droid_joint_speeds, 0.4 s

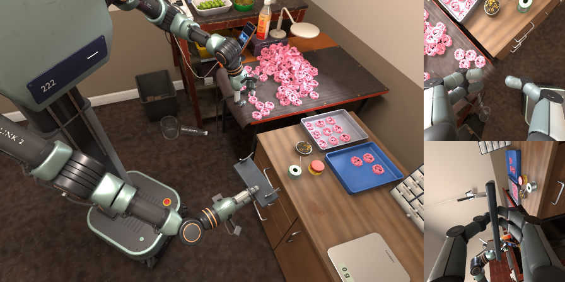R joints 27 -11 36 94 -55 73, 616 83 903, 47 88 -6, -23 5 -97, 6, tips 0 -12 145, 12 11 146, -12 12 147. L joints -15 50 113 31 -74 107, 435 449 908, 34 17 -92, -3 -98 -19, 33, tips 0 26 129, 12 -25 131, -12 -25 131. Torso joints 802. Camera 671 -288 1605, -30 54 -79, 88 47 -1

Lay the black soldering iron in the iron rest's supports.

[0.00, 0.00, 0.00, 0.00, 0.00, 0.00, 1.00, 0.000, 0.000, 0.000, 0.000, 0.000, 0.000, 0.000, 0.000, 0.000, -0.53, 0.54, -0.16, 0.18, 0.61, 1.00, 0.73, 0.000, 0.000, 0.000, 0.000, 0.000, 0.000, 0.000, 0.000, 0.000, 0.000]
